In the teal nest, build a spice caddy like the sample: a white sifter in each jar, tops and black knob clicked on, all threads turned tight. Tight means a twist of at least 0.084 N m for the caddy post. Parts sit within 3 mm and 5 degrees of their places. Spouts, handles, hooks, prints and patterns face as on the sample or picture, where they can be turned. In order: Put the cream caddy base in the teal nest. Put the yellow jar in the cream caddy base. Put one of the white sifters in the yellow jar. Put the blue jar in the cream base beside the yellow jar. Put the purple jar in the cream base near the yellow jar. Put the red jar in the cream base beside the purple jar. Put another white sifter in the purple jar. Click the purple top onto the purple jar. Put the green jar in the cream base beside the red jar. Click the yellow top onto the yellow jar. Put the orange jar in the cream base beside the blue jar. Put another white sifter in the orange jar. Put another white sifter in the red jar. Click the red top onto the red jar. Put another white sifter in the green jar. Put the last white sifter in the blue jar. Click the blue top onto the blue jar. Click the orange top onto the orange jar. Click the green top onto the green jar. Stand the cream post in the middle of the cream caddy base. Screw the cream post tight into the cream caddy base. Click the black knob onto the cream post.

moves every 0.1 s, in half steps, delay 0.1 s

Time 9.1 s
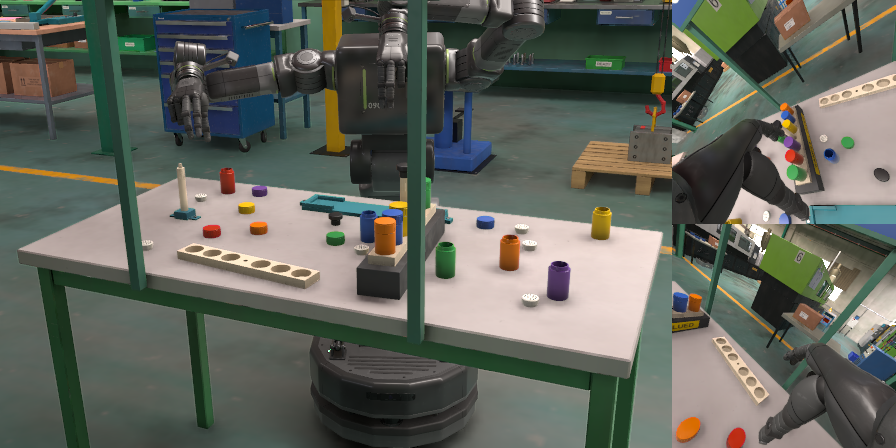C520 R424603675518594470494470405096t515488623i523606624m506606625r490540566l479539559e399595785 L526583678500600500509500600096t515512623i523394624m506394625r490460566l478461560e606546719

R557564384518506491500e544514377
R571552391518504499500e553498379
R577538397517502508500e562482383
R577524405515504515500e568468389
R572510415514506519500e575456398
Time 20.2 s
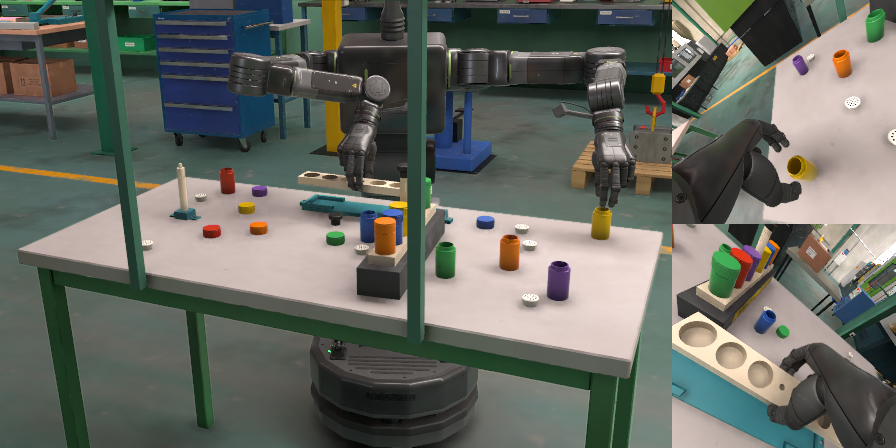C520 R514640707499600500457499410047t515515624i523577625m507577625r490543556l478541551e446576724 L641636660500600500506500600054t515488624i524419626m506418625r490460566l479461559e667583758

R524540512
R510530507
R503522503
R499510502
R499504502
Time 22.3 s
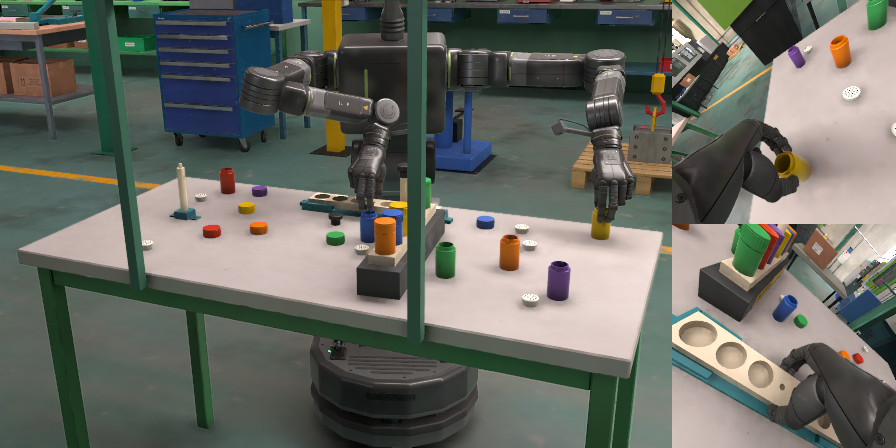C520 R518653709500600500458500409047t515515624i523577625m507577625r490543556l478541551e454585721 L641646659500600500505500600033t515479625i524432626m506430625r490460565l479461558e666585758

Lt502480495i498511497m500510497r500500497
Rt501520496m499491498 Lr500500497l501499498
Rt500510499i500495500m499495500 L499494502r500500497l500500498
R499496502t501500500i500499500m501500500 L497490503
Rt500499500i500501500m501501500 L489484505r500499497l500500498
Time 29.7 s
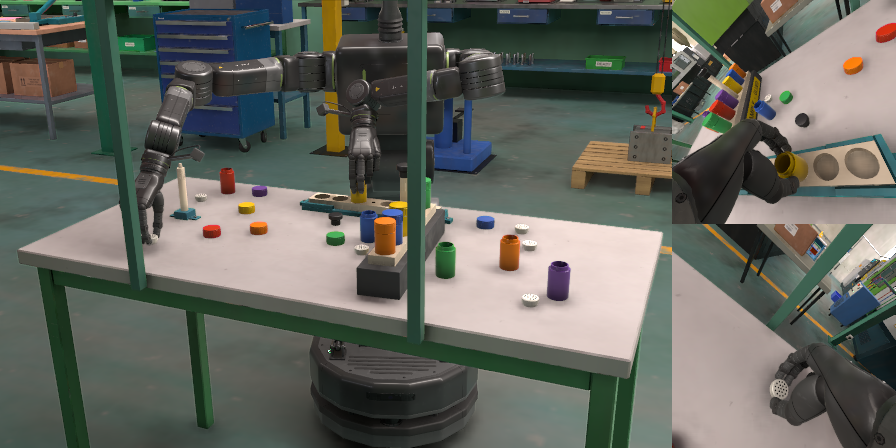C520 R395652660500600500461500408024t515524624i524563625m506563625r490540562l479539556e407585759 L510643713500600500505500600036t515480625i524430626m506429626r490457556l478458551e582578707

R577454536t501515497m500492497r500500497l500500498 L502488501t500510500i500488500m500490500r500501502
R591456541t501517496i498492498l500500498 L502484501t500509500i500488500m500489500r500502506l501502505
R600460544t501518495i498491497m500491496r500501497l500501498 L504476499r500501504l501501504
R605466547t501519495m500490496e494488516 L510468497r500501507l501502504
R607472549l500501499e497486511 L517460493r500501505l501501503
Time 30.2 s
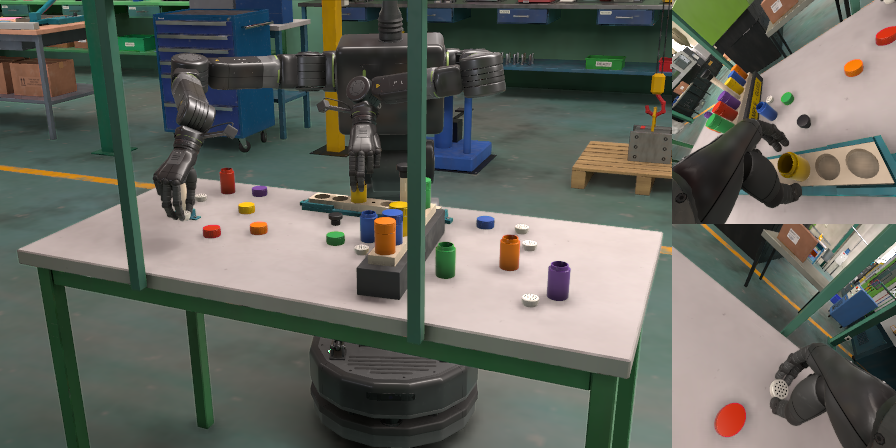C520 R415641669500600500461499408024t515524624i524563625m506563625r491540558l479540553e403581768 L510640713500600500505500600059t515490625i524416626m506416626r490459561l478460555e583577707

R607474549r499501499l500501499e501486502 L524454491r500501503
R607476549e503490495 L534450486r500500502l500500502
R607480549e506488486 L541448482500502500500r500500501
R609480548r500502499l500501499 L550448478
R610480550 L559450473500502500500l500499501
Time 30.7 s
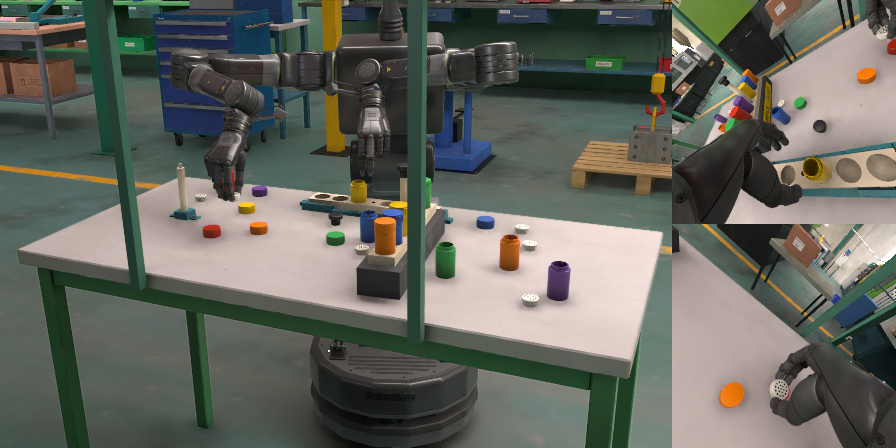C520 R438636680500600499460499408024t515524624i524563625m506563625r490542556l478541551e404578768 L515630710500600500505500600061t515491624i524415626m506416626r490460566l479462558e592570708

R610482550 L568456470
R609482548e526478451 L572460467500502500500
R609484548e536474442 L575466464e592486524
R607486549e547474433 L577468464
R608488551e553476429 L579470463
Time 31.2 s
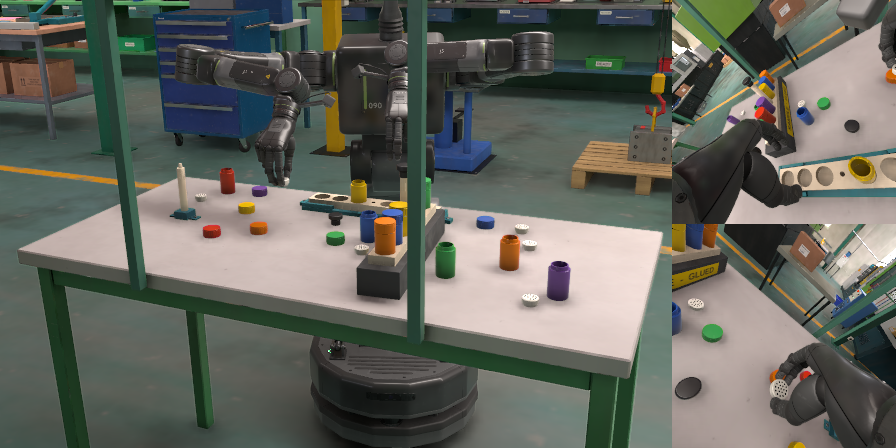C520 R466631693500600499461499408024t515524624i524563625m506563625r490543556l478542550e410573757 L531619703500600500507500600061t515491624i524415626m506415626r490460566l478461560e613566712

R608490551e567476423 L577474464500502500500
R607494549e577480420 L577474464
R600504546e582488423 L574480469500502500500
R591508543e582494431 L567480471
R579512538e583494441 L557484473
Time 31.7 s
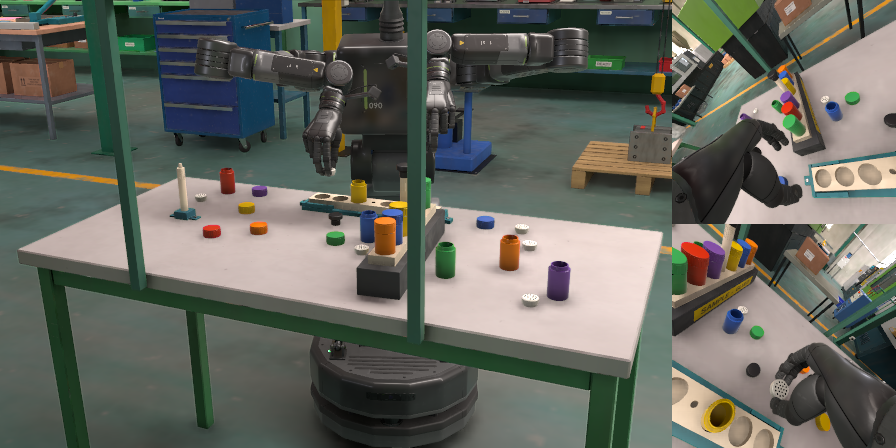C520 R495630706500600500461500408024t515524624i524563625m506563625r490543556l478542550e427568738 L553612693500600500508500600061t515491624i524415626m506415626r490460566l478461560e634567722

R562514528 L545486477
R543516521t501513497i499494498m500493498 L537492483
R525512514 L524494489
R515508508 L515494494500502500500
R505502505
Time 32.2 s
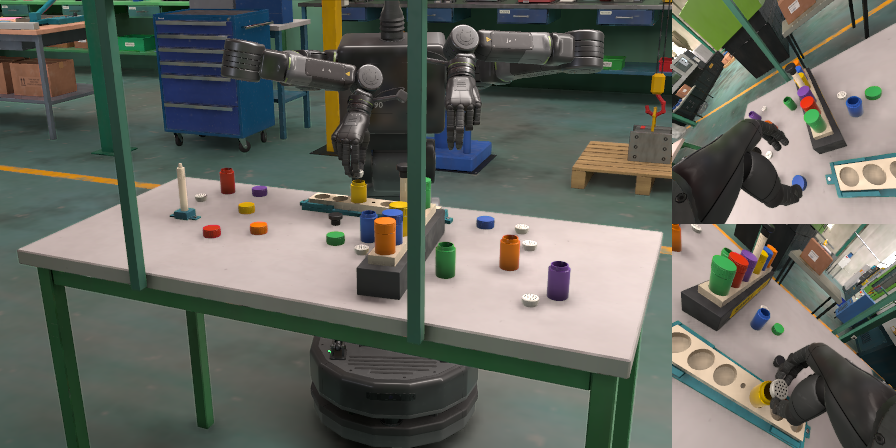C520 R510634713499600500461500408024t515524624i524563625m506563626r490543556l478542550e443568727 L564609687500600500508500600061t515491624i524415626m506415626r490460566l478461560e644569729

hold
R499498502
hold
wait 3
R496500501 L497498503
hold
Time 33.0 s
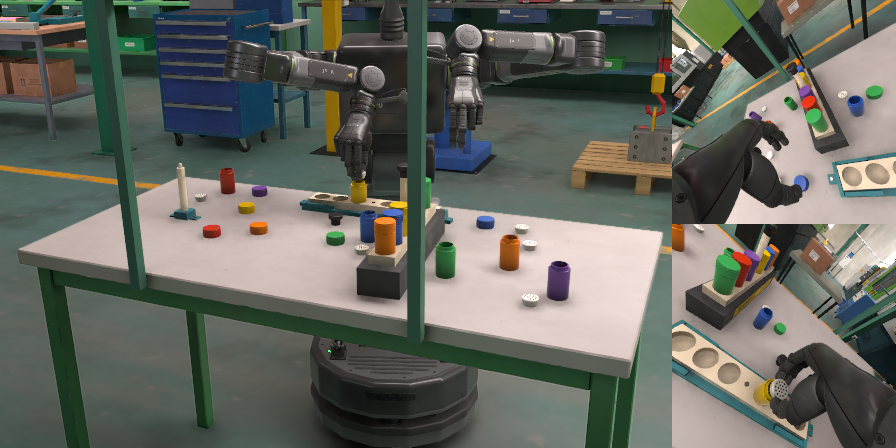C520 R511634713500600500461500408024t515524624i524563625m506563626r490543556l478542550e445568726 L565609687500600500509500600061t515491624i524415626m506415626r490460566l478461560e645569729

hold
hold
R498500501t501516496i499492498m500491496
R496500499t502522494i498489497m500489495
R496502499m499488495
R498504499
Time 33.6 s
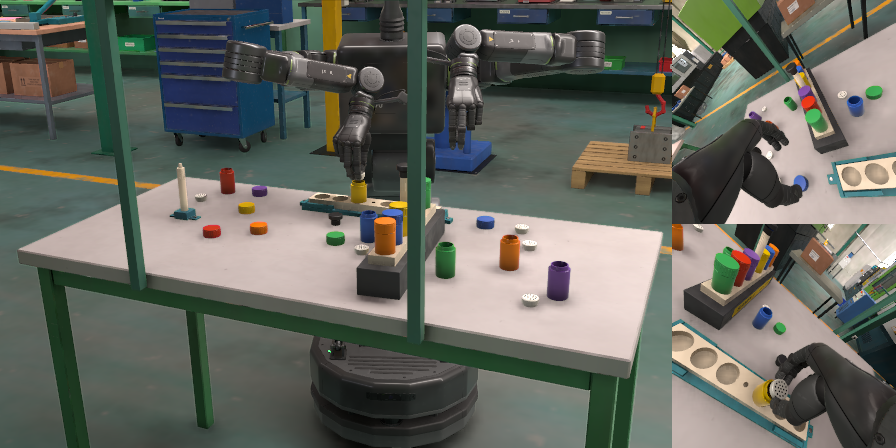C520 R510635713500600500461500408024t515524624i523563625m507563626r490543556l478542550e444569727 L565609687500600500509500600061t515491624i524415626m506415626r490460566l478461560e644569729

R498508501t502523493
R499510502
R499510502
R501508502
R499512502t502524493i499488496
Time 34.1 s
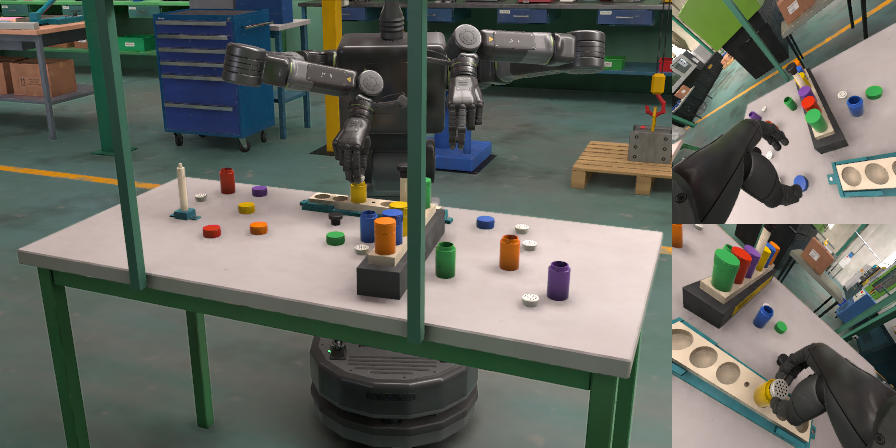C520 R510637713500600500461500408023t515525624i523563625m506562626r490543556l478542550e444570726 L565609687500600500509500600061t515491624i524415626m506415626r490460566l478461560e644569729

R499514502t502526491i498487495m500487494 L498498501
Rt502529490i498485494m500485493
Rt503531489
hold
hold
R499512504
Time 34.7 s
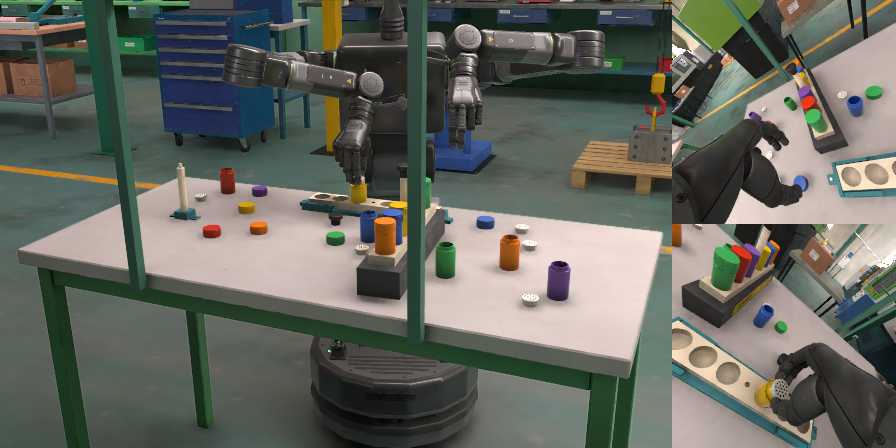C520 R510638713500600500460500408023t515524624i524562625m506562625r490543556l478542550e444571726 L565609687500600500509500600061t515491624i524415626m506415626r490460566l478461560e644569729

R499514504
R499516504
R499516502
hold
hold
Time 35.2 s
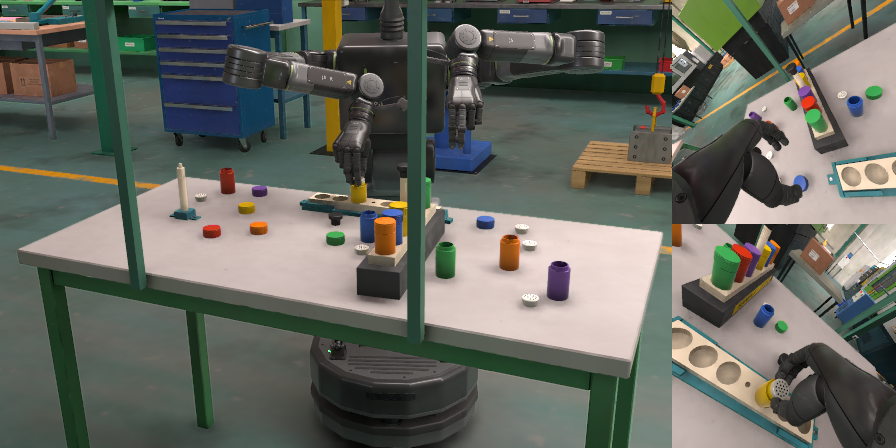C520 R510638712500600499460499408023t514525624i524562625m506562625r490543556l478542550e444571726 L565609687500600500509500600061t515491624i524415626m506415626r490460566l478461560e644569729

hold
R499516504t504537486i497483494m499482492
R499518504t505538484m499481491
R499520504
R499524504i497482493
Rt504538484
R501526504
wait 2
R501510504t503530490i497487495m498486494
R501496504t501511498i499496499m499495499
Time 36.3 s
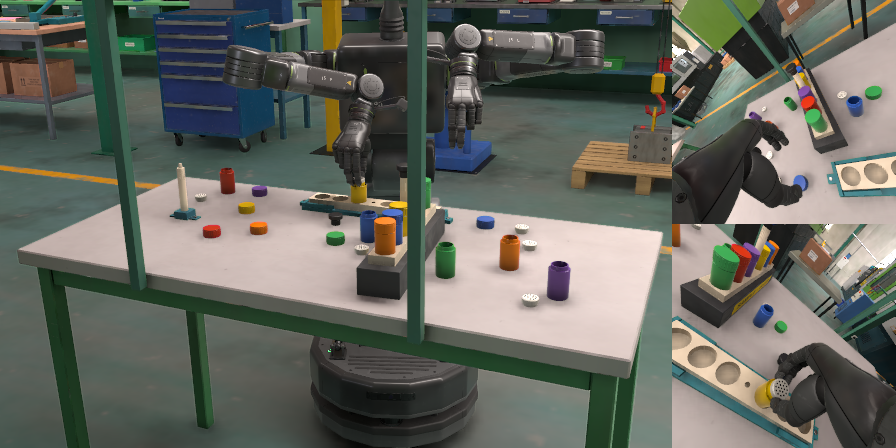C520 R510639712500600498460499408022t515525624i525561625m508562625r490543556l478542550e444572726 L565609687500600500509500600061t515491624i524415626m506415626r490460566l478461560e644569729

R499494502t500499500i500501500m500500499
Rt500499500m501501500
R499496504t500499500i500501500m501502500
R499494504t500499500i500502500m500502500
R501488502t500496500i500506500m500507500r500499501l500499501
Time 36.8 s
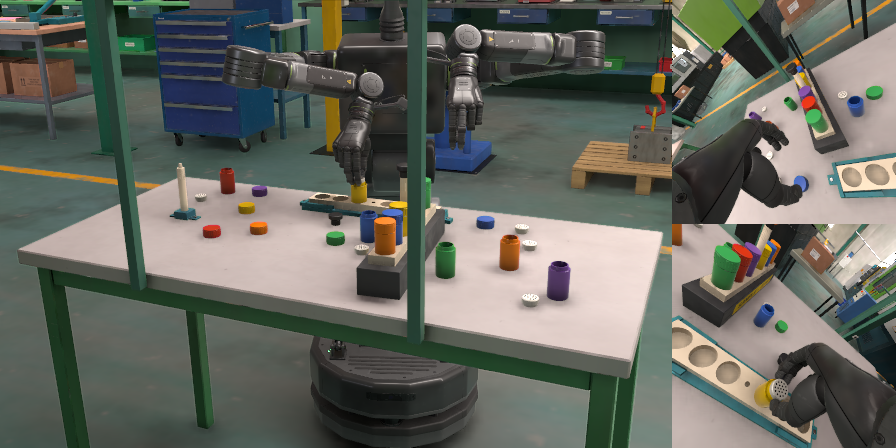C520 R510638713500600500461500408027t515522624i525564625m508564625r490543556l478542550e444571726 L565609686500600500509500600061t515491624i524415626m506415626r490460566l478461560e644569729

R498480501t500492500i500512500m499512500r500499502l501497503e497482505
R498466501t500490500i499515500m499515500r500498506l500499504
R499452502t500494500m499510500r500499504l501498504
R501444502r500499506l501499505
R499446502r500499505
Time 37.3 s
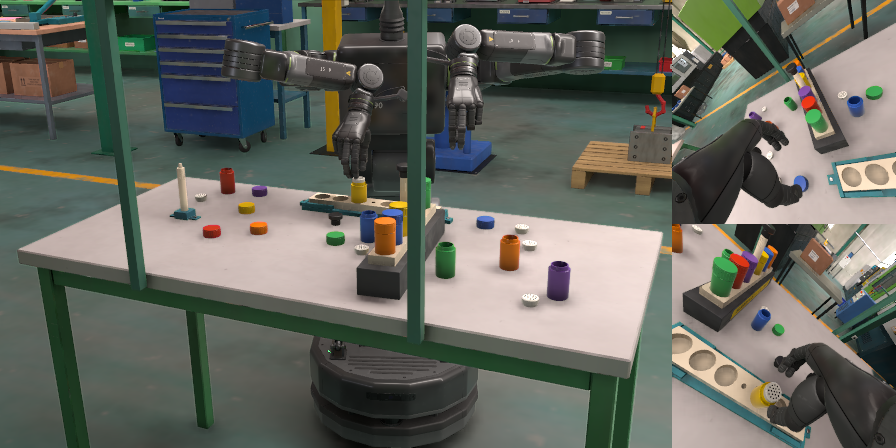C520 R510631713500600500461500408053t515512624i524579625m507580625r490541561l478540555e443567727 L565609686500600500509500600061t515491624i524415626m506415626r490460566l478461560e644569729

R499458502l500501503e497468513
R499474502r500500502l500500502e501466512
R501486502
hold
hold
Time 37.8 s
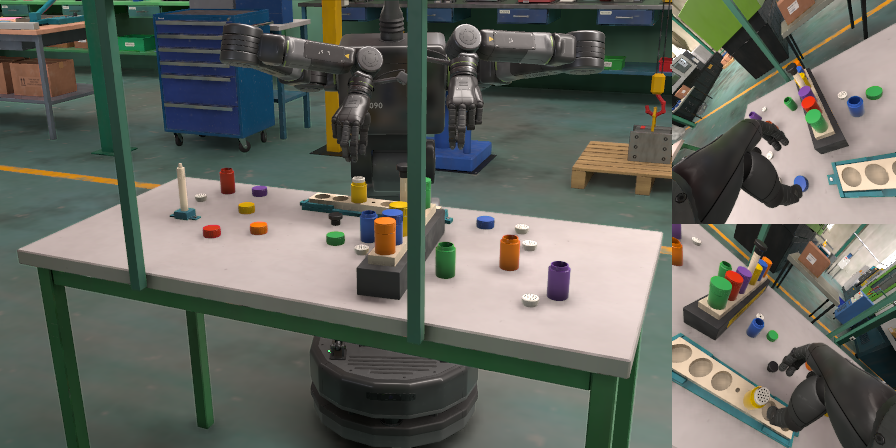C520 R510622713500600500461500408054t515512624i524581625m507581625r490540566l479539559e443559730 L565609687500600500509500600061t515491624i524415626m506415626r490460566l478461560e644569729

hold
B500501499
B501506493
B501516481
B503528468
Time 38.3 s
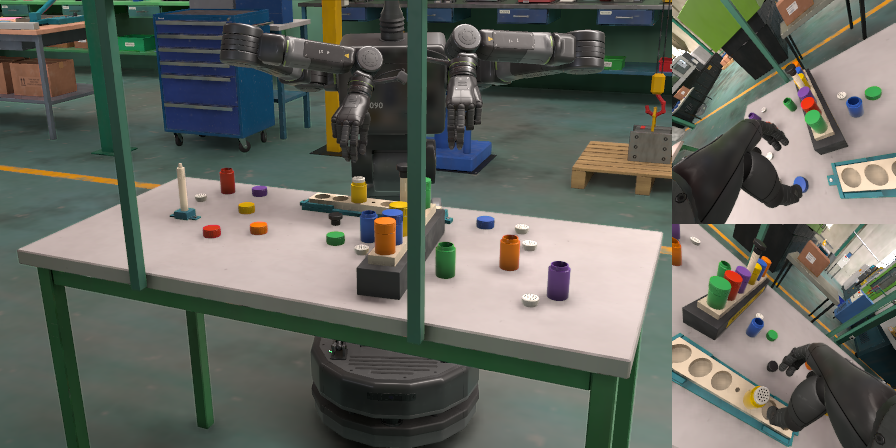C520 R509622713500600500459500409054t515512624i524581625m507581625r490540566l479539560e443559731 L564609686500600500511500599061t515491624i524415626m506415626r490460566l478461560e645569728

R506498500 B504539455
B506548446
B507554438
B508558433
B508559431
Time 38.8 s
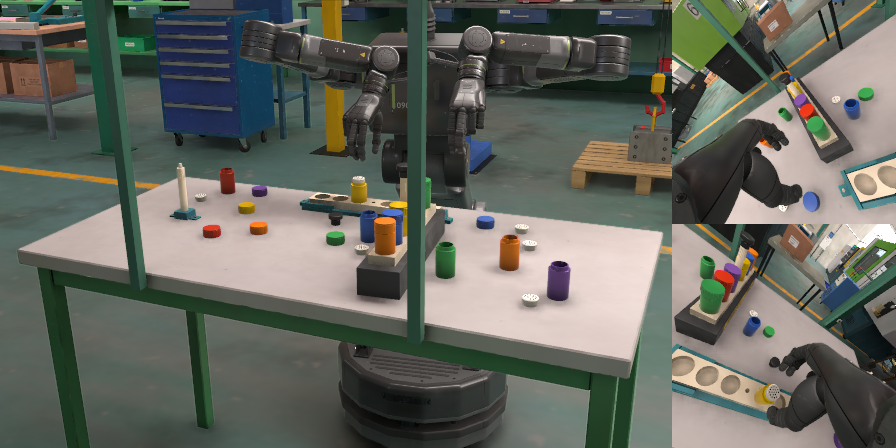C520 R516622714500600500445500417054t515512624i524581625m507581625r490540566l479539560e453559743 L565609678500600500527500596061t515491624i524415626m506415626r490460566l478461560e651569705

B508558432
B507555435
B506551441
B505544449
B504535459
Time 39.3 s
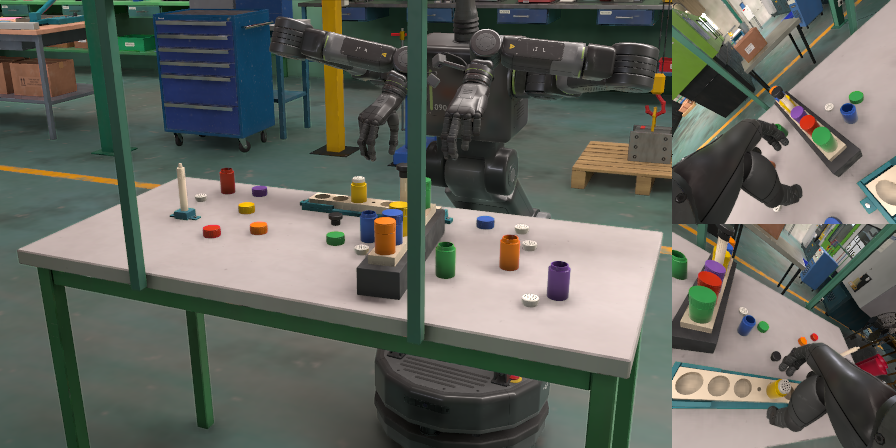C520 R524622712500600500426500433054t515512624i524581625m507581625r490540566l479539560e470559757 L563609665500600501550500586061t515491624i524415626m506415626r490460566l478461560e653569671

B503523473
B501512487
hold
hold
hold
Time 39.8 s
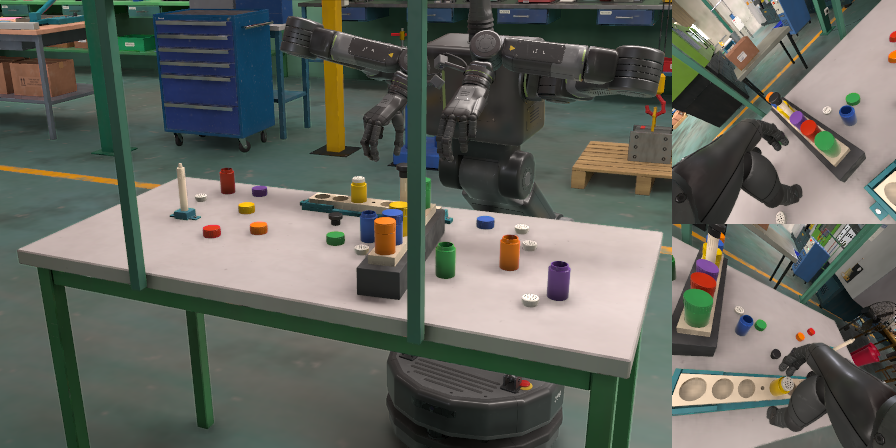C520 R526623712500600500420500440054t515512624i524581625m507581625r490540566l479539560e477560761 L561609661500600500558500582061t515491624i524415626m506415626r490460566l478461560e651569658

hold
hold
hold
hold
hold
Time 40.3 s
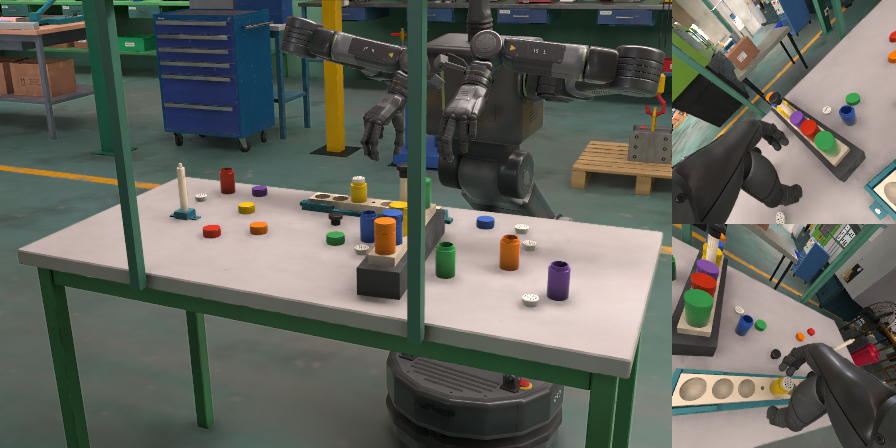C520 R527622711500600500420500440054t515512624i524581625m507581625r490540566l479539560e477559760 L561609661500600500558500582061t515491624i524415626m506415626r490460566l478461560e651569658

R498498499 L503498497t500497500i500502500m500503500
R497498490 L509500487i500501500m500502500
R495498483500502500500 L517500470t501491499i500504499m500505499r500500498l501500498
R493500475 L522502454t501500500i500500499m500501500r499500500l501500500
R491500467 L530504437t500494500i500504500m500504500r500500499l500500499
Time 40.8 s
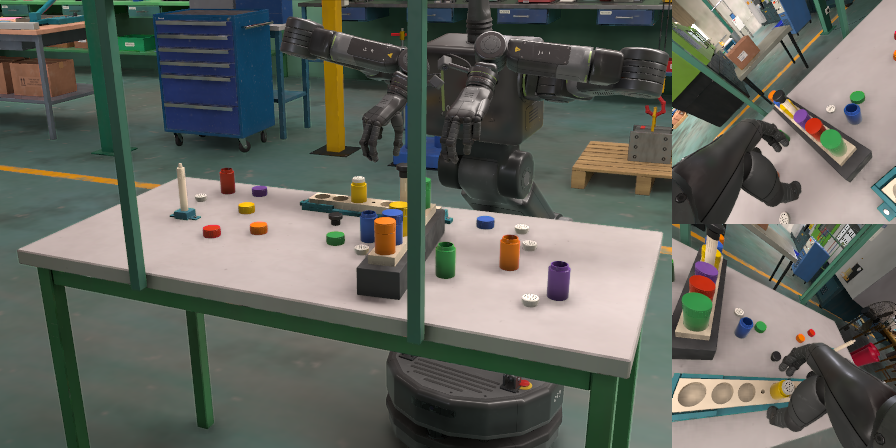C520 R526622709500600500420500441054t515512624i524581625m507581625r490540566l479539560e477560760 L563609657500600501558500582052t515485624i524419625m506419625r490460565l479461559e654570659

R490502459500502500500 L536508423498498501500t500502500i500500501m500499500r500500501l500500501
R488502449 L543512411
R484504442498504501500 L547516403i500499500e548516516
R482506436498504501500 L551520400500498500500
R481508433498504501500 L549522403
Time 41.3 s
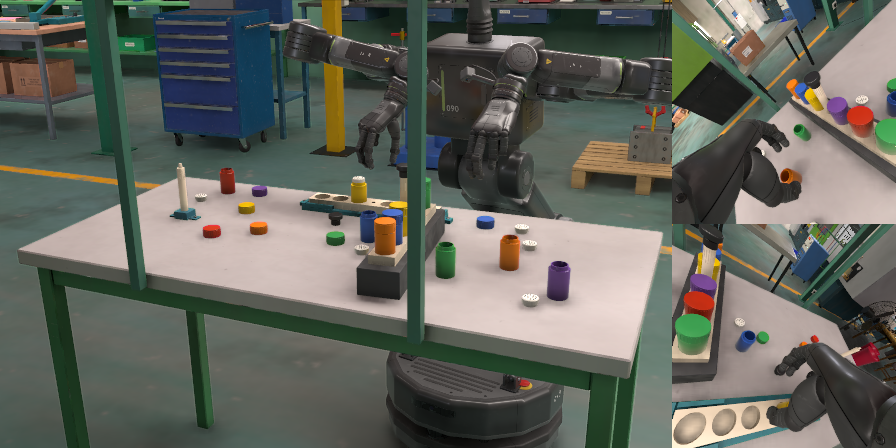C520 R523624696500600501418500442054t515512624i524581625m507581625r490540566l479539560e479562756 L574613635500600500557500582054t515487624i524419626m506419625r490460566l479461559e665575662

R480512431500504500500e518512470 L547526403
R480516431e520512469 L546526404498498501500
R481518433498504501500e520514469 L547530403
R482520436 L547532403
R484522442498504499500 L545536408498498499500
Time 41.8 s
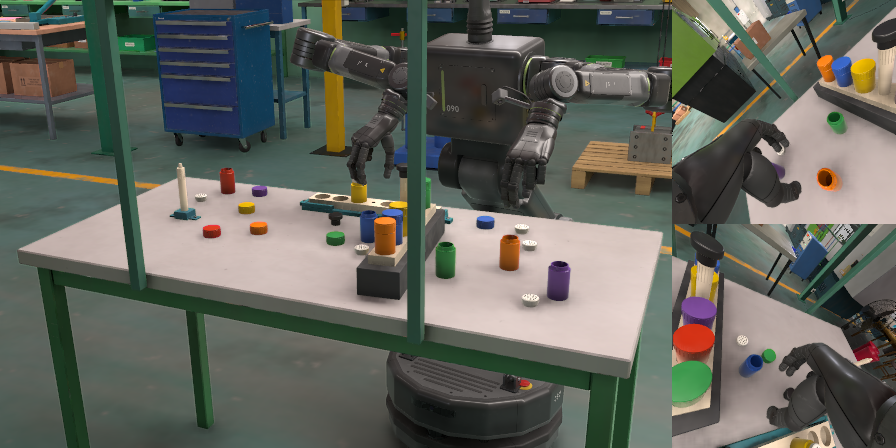C520 R518628678500600501416500445054t515512624i524581625m507581625r490540566l479539560e484565748 L587621610500600501556500583054t515487624i524419626m506419625r490460566l479461559e671580664

R486524450 L543540415
R489524460498502501500 L536542423
R491522469498502501500 L531542435
R493518477498502501500 L525538449498498501500
R493514483 L519532464
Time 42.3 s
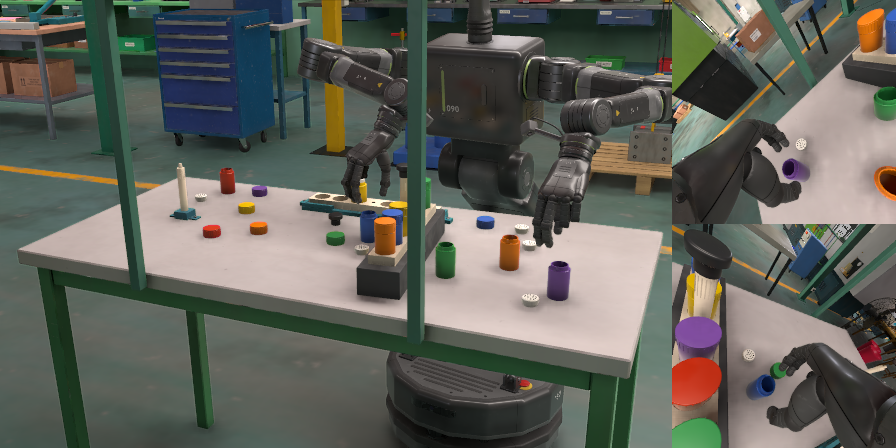C520 R515634666500600500415500447054t515512624i524581625m507581625r490540566l479539560e488571742 L597632589500600500555500583054t515487624i524419626m506419625r490460566l479461559e669584662

R497510488 L510522478
R498506494 L506514490e496500499
hold
R499500502
hold
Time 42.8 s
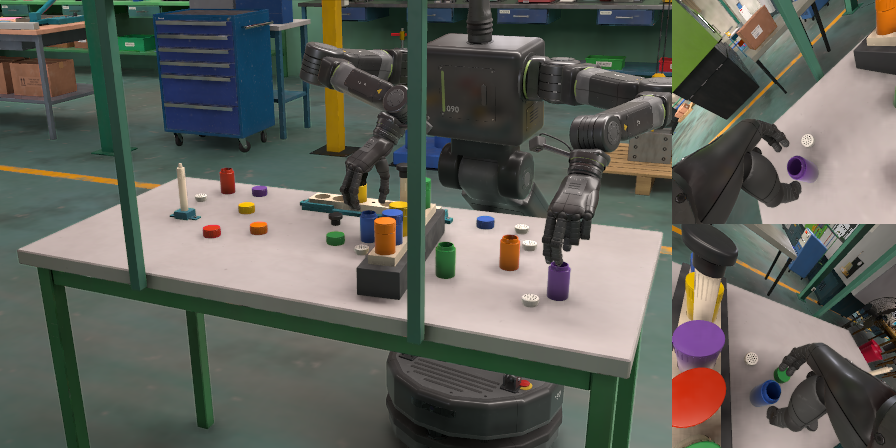C520 R515637663500600500415500447054t515512624i524581625m507581625r490540566l479539560e489573740 L599637585500600500555500584054t515487624i524419626m506419625r490460566l479461559e667586662

L501496502
hold
R501506502t500505500i500495500m500495500
R501520502e505506495
R501532502t500505500i500495500m500495500
R499538502t500504500i500496500m500495500
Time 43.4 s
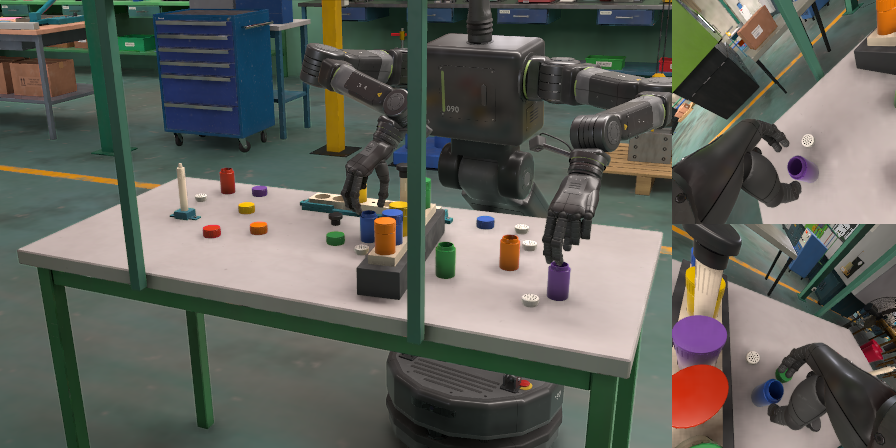C520 R515640663500600500415500447046t515516624i524577625m507577625r490540566l479539560e490574740 L599637585500600500555500584054t515487624i524419626m506419625r490460566l479461559e667586662

R501534504t500504500i500496500m500495500
R499520504t500504500i500496500m500495500
R501508504t500504500i500496500m500495500
Rt500504500i500496500m500495500
Rt500499500i500496500m499500500
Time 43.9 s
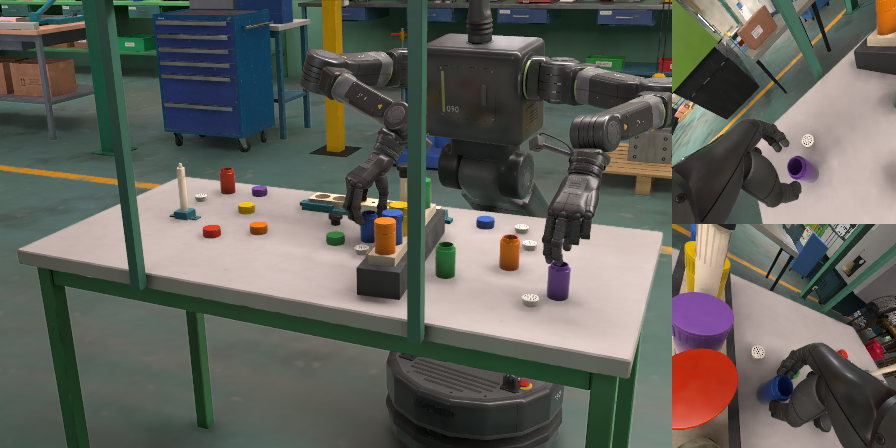C520 R515646663500600500415500447035t515520624i524571625m507570625r490540566l479539560e490578739 L599637585500600500555500584054t515487624i524419626m506419625r490460566l479461559e667586662

R499500502t500504499i500499500m500498499
Rt501512498i499497499m500495498r500500498l500501498
R499498502t501515497i499496499m500494498r500500497l501500497
Rt501513498r500500497l501501497
Rt501513498i499494499m500493498r500500497l501501497
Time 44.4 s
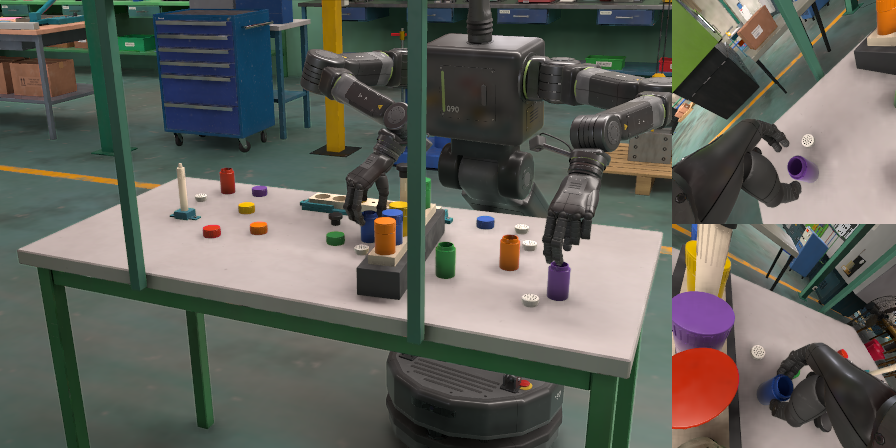C520 R515646663500600500415500447032t515522624i524570625m506569625r490540564l479539557e490578739 L599637585500600500555500584054t515487624i524419626m506419625r490460566l479461559e667586662

R499494502r500500497
R497490503r500500497l500500498
R491480507
R487468512r500500497l500500498
R476456517500502500500
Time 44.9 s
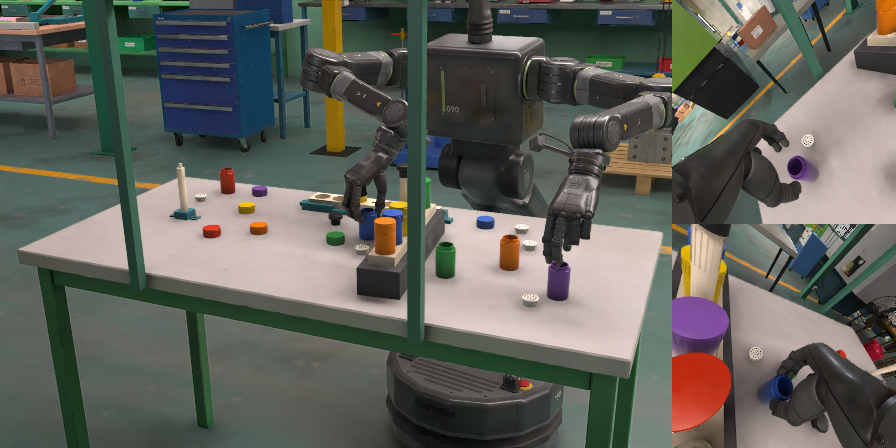C520 R514644664500600500415500447032t515522624i523570625m507569625r490540560l479540554e489577740 L599637584500600500555500584054t515487624i524419626m506419625r490460566l479461559e667586662

R463446525e476466532
R451444533500502500500r500501498l500501498e468464542
R444444545500502500500e463464552
R441452556500504500500
R444460566500504500500r499502499l500501500
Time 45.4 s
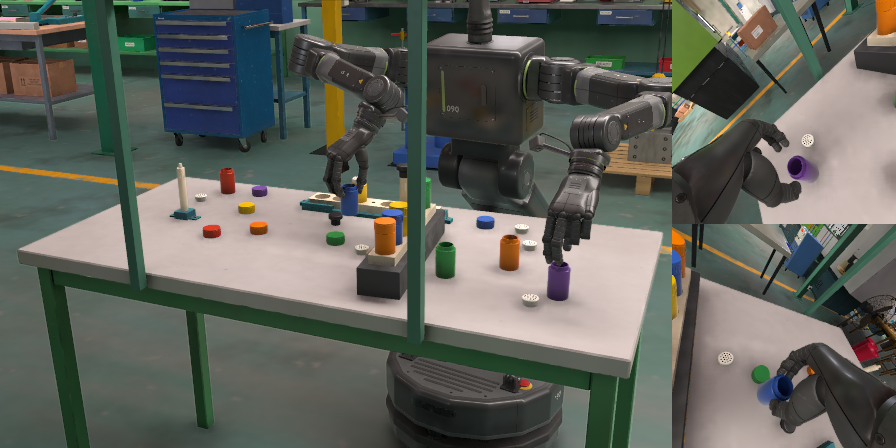C520 R503631671500600500414500449032t515522624i523570625m507569625r491541557l478541551e482569749 L599637585500600500555500584054t515487624i524419626m506419625r490460566l479461559e667586662

R451474576500504500500
R460484586500504500500
R473492595500504500500e464492577
R486500597502504499500e470496571
R502510595502504499500t501515497i500493499e474502563
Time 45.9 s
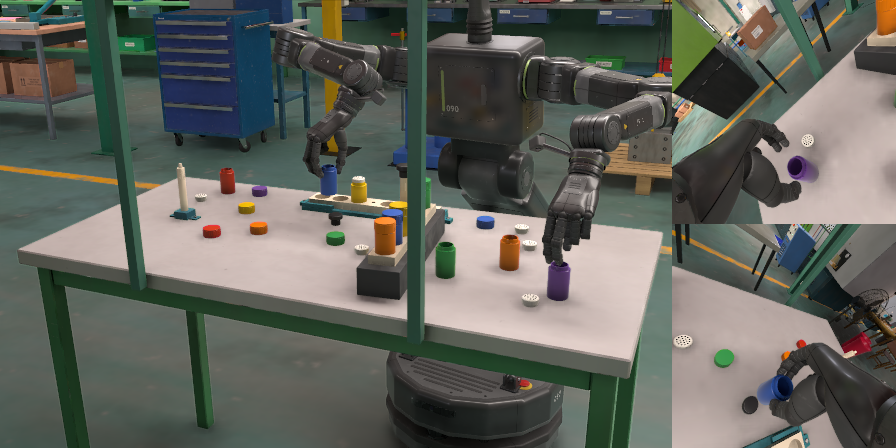C520 R492626692500600499412499452032t515522624i523570625m507569625r490543556l478542551e471566768 L599636585500600500555500584054t515487624i524419626m506419625r490460566l479461559e667585662

R512520592502504499500t501516496i499492498m499492498e480510554
R520524584t501518495i499491498m499491497e487508541
R525528574500502500500
R526532561500502500500t501515496i499493498m500492497
R521530546t501512497i499494498m500494498
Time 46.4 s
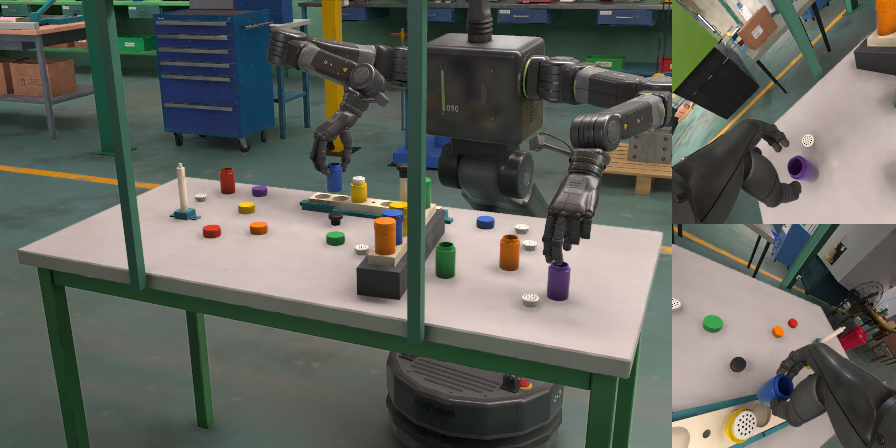C520 R496632713500600499411499454031t515523624i524570625m506569625r490543556l478542551e466568781 L599636585500600500555500584054t515487624i524419626m506419625r490460566l479461559e667585662

R514522529502502499500t501512498i499494499
R507516519
R503508512
R502502506
hold
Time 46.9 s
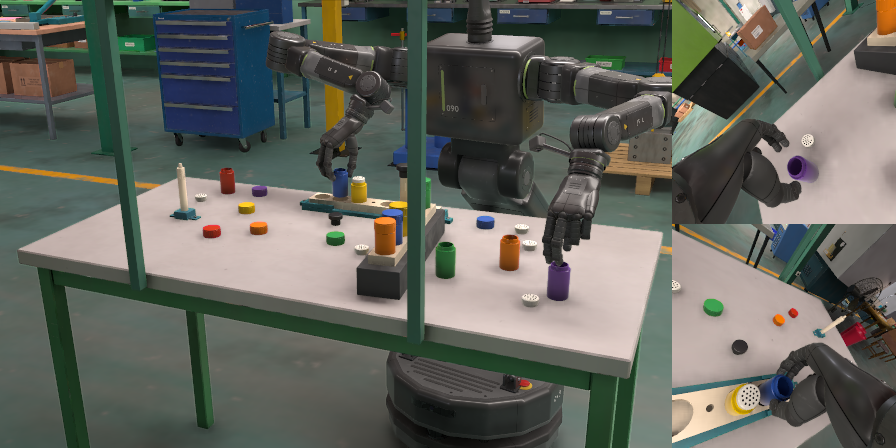C520 R499637718500600500411500455032t515522624i524570625m506569625r490543556l478542551e465571782 L599637585500600500555500584054t515487624i524419626m506419625r490460566l479461559e667585662

hold
R499500502 L499512502t500495500i500505500m500505500
R499504502 L499528502
R499508502 L499540504t500495500i500505500m500505500
R501508502 L499536502t500496500i500505500m500505500
R501508502 L499526502t500497500i500506500m500505500
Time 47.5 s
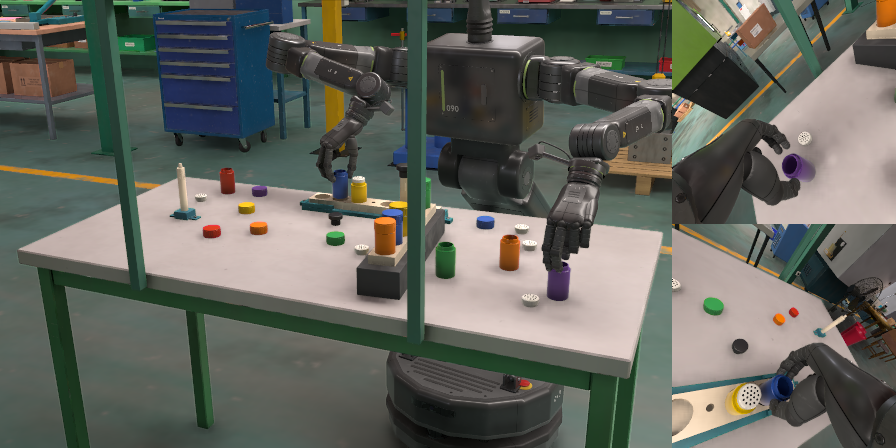C520 R499638718500600500411500455032t515522624i524570625m506569625r490543556l478542551e464572782 L599642585500600500555500584044t515483624i524423626m506423625r490460566l479461559e667587661

R499508502 L501514502t500497500i500506500m500505500
R499512502 Lt500497500i500506500m500505500
R499514502 Lt499496500i500506500m500505500
R501516504e502504493 Lt499500500i500501500m501500500
R499516504 Lt500493499i499503499m500502499r500500499l500500499
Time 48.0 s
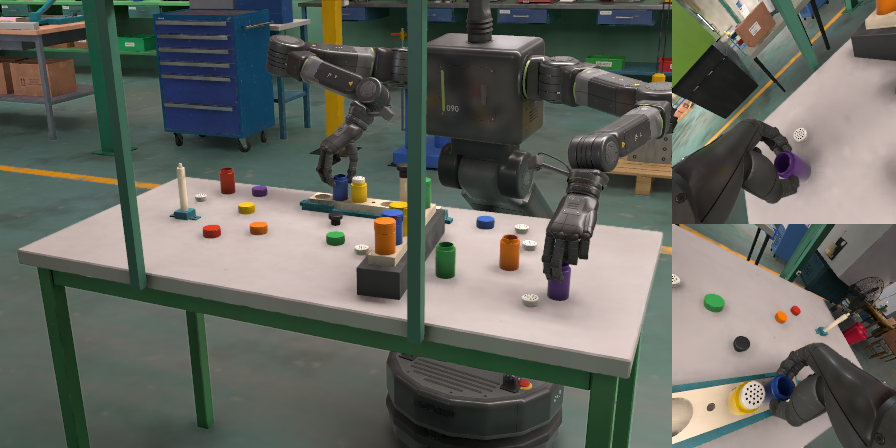C520 R499641718500600500411500455032t515522624i524570625m506569625r490543556l478542551e464573781 L599646585500600500555500584034t515480624i524431626m506431625r490460566l479461559e666589661

Lt502485497i499506498m500505498r500500497l500500497
Lt502480495i499509497m499508497l501500497
R501502502t500515496m500493498 Lt502482496r500500497
Rt500517496i499492498 Lt502482496i498511497m500510497r500500497l501499498
Rt501518496m500492498 Ll501500498
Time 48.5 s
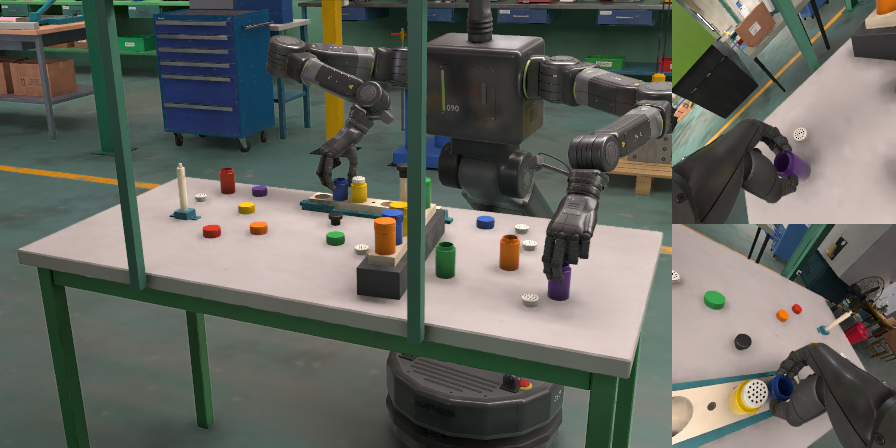C520 R499643718500600500411500455032t515522624i524569625m506569625r490543556l478542551e464574781 L599646585500600500555500584032t515477624i524432625m506431625r490460563l479461557e666589661

Lr500500497l500500498
Ri499492498 L499496502
L499494502i499510498m499508498r500499497l500500498
hold
hold
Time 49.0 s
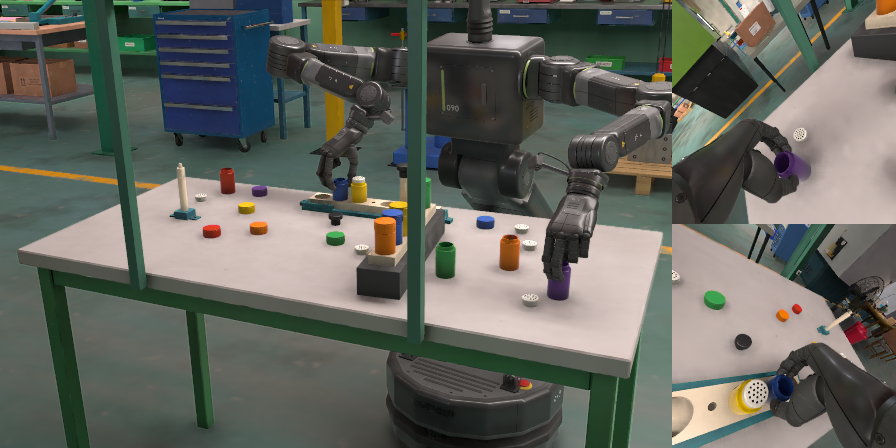C520 R499643718500600500411500455031t514523624i524569625m506569625r490543556l478542551e464574781 L599646585500600500555500584031t516478624i524432625m506431625r490460558l479460553e666589661

Lm500508497r500499498l500499499
hold
hold
R499500504t501509498i499496499m500496499 L499492504r499499499l500499499
R499498504t501500500i500499500m500499500 L498484509
Rt500499500i500501500m500501500 L497472518
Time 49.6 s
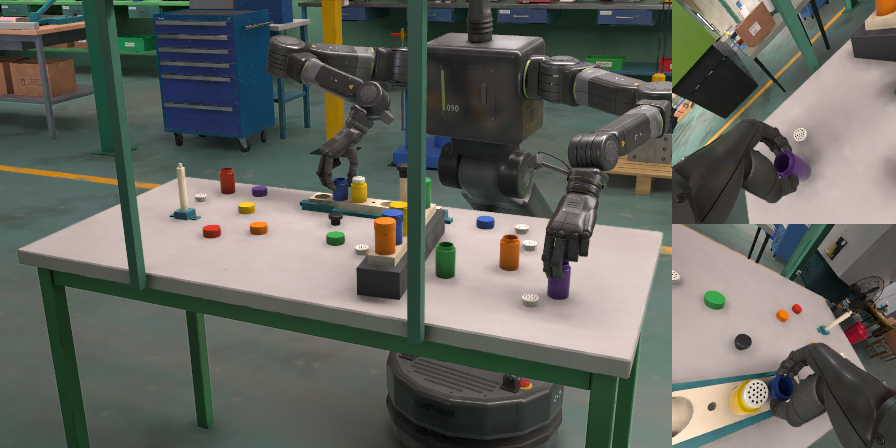C520 R499643718500600500411500455032t515522624i524570625m506569625r490543556l478542551e464574781 L599645585500600500555500584031t516478624i524432625m506432625r490458556l478459551e666589661

Rt500499500i500502500m500502500 L496460528
R501496502t500499500i500502500m500503500 L494452545
R501494502t500498500i500503500m500503500 L492444560
R499488502t500492500i500508500m500509500r500500503l501498502 L489442578
R499484504i500509500m500509500r500499504l500499503 L486442589
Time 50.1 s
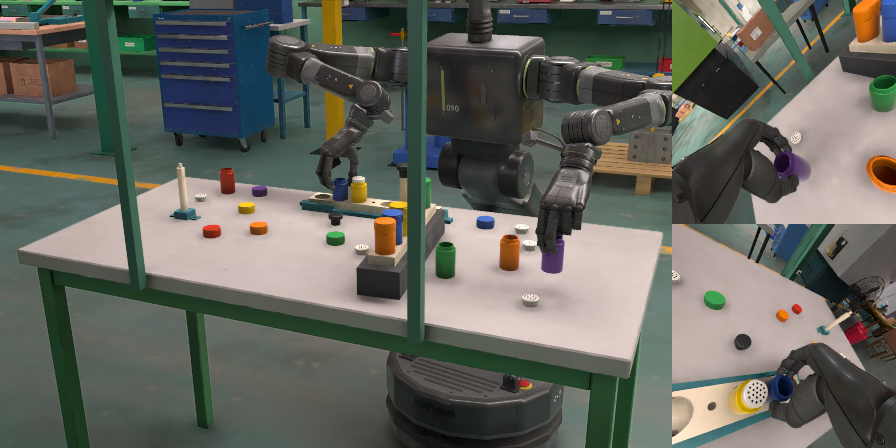C520 R499642718500600500411500455039t515519624i524573625m506573625r490543556l478542551e464574781 L597635595500600499555501584031t516478624i524432625m506432625r490458556l478458551e672586664

R495476505498502501500r500498507l501498506 L484446598
R490470507 L481450603
R480466512500506500500r500501503l500500503 L477458604
R472466518500508500500r500500502l500500502 L471464604e510484506
R461468524500512500500r500500502e494488545 L465472603
